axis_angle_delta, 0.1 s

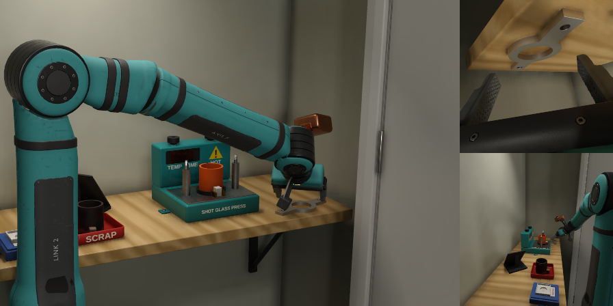R 627 -312 45, 75 10 -65, -13 99 0, 92. Camera -1045 -707 573, 92 31 -25, 33 -94 2

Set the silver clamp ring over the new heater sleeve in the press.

position: 2.0 0.3 -1.5; rotation: 0.33 0.40 -0.85 0.3; gripper: 8.9
